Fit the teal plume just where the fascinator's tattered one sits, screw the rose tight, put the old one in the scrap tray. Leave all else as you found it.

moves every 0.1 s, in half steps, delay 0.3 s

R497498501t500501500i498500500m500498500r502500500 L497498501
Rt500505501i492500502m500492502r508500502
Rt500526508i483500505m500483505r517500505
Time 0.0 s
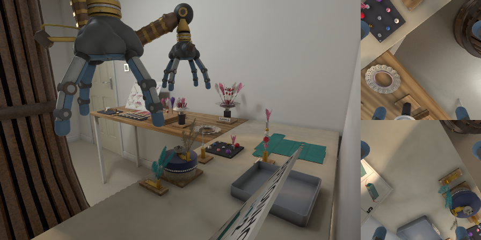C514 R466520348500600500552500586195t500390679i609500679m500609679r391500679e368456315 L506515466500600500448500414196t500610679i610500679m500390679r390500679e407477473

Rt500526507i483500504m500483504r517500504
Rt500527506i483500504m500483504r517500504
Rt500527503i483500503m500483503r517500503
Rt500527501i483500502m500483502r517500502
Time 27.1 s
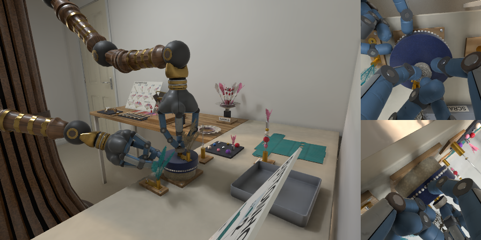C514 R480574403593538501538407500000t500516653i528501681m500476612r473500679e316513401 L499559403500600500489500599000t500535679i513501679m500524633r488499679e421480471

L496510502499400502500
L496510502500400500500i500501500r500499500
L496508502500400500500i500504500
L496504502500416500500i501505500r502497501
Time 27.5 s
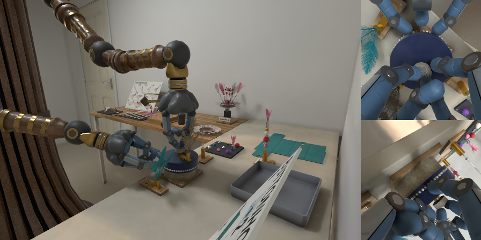C514 R480574403593538501538407500000t500517653i528501681m500476612r473500679e316513401 L499559403500600500423500564000t500535679i512499679m500524633r488500679e418480469

L496496502500442500500i501505500
L497492501499494502500i500501500r502502501
L499494502499554502500i500498500r502504499
L501498503500568500500i500497500r500503499
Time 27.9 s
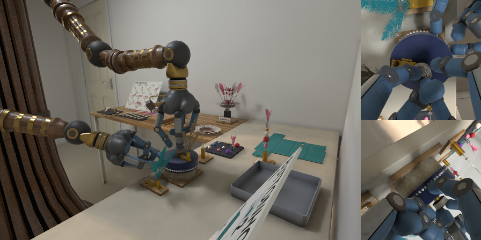C514 R480574403593538500538407500000t500516653i528501681m500476612r473500679e316513401 L499559403501600500400501499000t500535679i512501679m500524633r487498679e416480466

L499500502500538500500r499501499
Li500499500r498499500
Li500499500
hold
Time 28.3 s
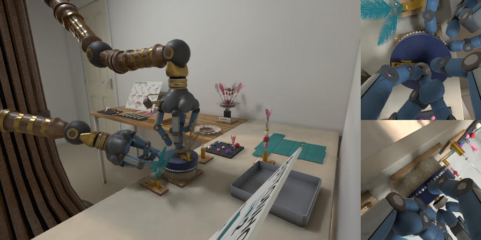C514 R480574403593538501538407500000t500516653i528501681m500476612r473500679e316513401 L499558403500600500402500521000t500535679i513501679m500524633r490501679e417480467

L499498502500518500500
L499498502500558500500
L501500503500588500500
L501500503500598500500
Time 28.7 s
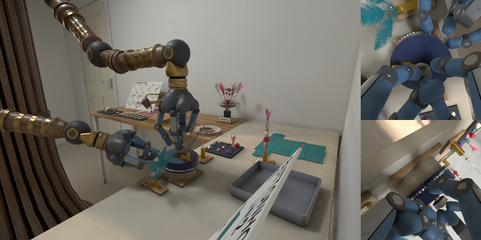C514 R480574403593538501538407500000t500517653i528501681m500476612r473500679e316513401 L499558403500600500403500525000t500535679i513500679m500524633r488500679e417480467

L499500502500598500500
L499500502499598502500
L499500502499598502500
L501498503500596500500
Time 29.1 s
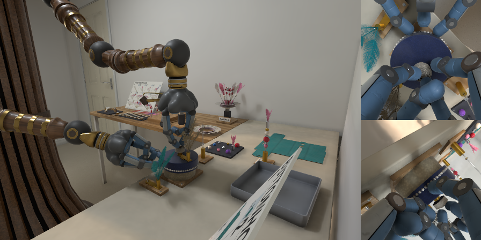C514 R480574403593538501538407500000t500516653i528501681m500476612r473500679e316513401 L499558403500600500434500575000t500535679i513500679m500524633r488500679e419480469

L499500502500596500500
L501504503500582500500
L499512502500556500500
L499512502499502502500
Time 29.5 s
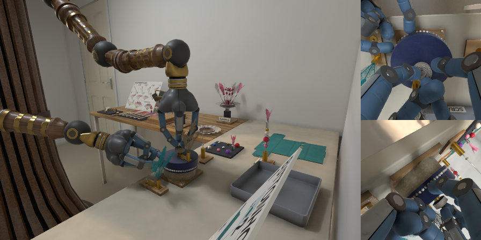C514 R480574403593538501538407500000t500516653i528501681m500476612r473500679e316513401 L499558403500600500504500600000t500535679i513500679m500524633r488500679e421480472

L499508502499442502500
L499508502500410500500
L498508503500400500500i499499501r501501500
L498508503500400500500i499498501
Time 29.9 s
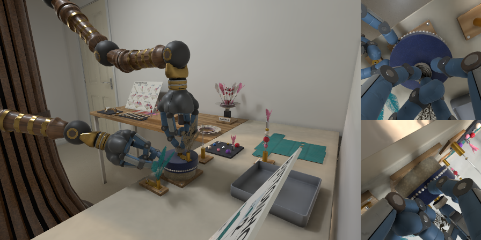C514 R480574403593538500538407500000t500517653i528501681m500476612r473500679e316513401 L499559403500600500540500592000t500535679i512500679m500524633r487500679e422479473

L498508503500400500500r502501499
L498510503500398500500i500497501
L498510503500398500500r503501498
L498510503502400501500
